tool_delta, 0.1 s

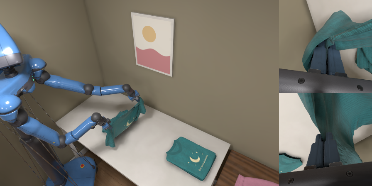R -336 1203 1030, 26 91 34, -48 -18 86, 6. L -98 1202 1332, 42 88 22, -82 47 -33, 7. Base. Camera 2286, -5 64 77, 100 8 0

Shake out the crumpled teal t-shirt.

R500500500500500500494 L500500500500500500494 B500500500
